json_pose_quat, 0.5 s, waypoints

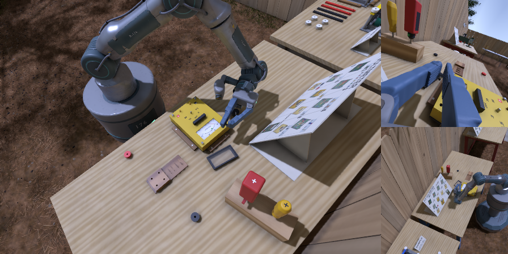R 515 190 101, 34 -93 -12, -94 -35 3, 8. Base. Camera 791 -86 697, -49 25 -84, 62 78 -13
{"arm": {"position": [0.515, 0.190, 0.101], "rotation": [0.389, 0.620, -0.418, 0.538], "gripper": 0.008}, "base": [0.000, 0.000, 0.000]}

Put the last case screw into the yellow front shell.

{"arm": {"position": [0.490, 0.211, 0.074], "rotation": [0.391, 0.618, -0.419, 0.538], "gripper": 0.006}}
